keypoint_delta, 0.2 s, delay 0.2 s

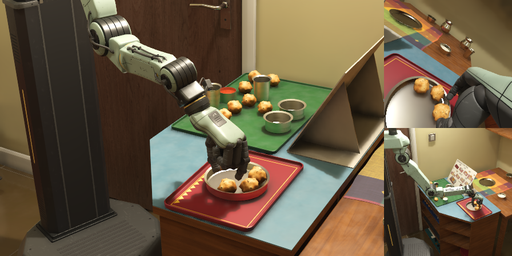R 59 788 1361, 0 100 0, 79 0 -61, 28, tips 19 24 148, 20 89 150, 8 52 84, -13 49 75. Camera 861, -2 44 90, 100 3 0

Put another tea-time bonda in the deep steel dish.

R504473581491500507506501495t500494500i499505500m500501506r500499504
